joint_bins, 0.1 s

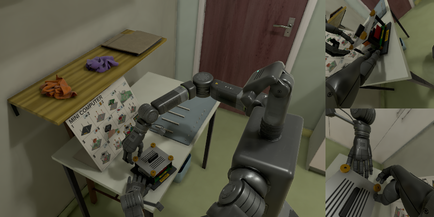R joints 92 16 -95 82 95 -47 -11, 507 78 99, 0 0 -100, 27 96 0, 35, tips 12 19 125, 24 69 125, 6 69 125, -10 40 65, -22 39 59. L joints 39 60 -54 113 72 -45 -31, 427 194 -10, 20 0 -98, -35 93 -7, 30, tips 55 -104 74, 27 -144 96, 5 -154 102, -18 -145 97, -40 -123 85. Torso joints 250. Base. Camera 43 653 990, 37 -67 -64, -87 -49 0

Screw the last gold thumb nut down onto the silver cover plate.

123 122 137 112 143 109 86 80 128 128 128 128 128 128 128 128 128 128 128 128 128 128 128 128 128 128 128 128 128 128 40 128 128 128 128 128 128 128 127 127 128 128 128 128 128 128 128 128 128 128
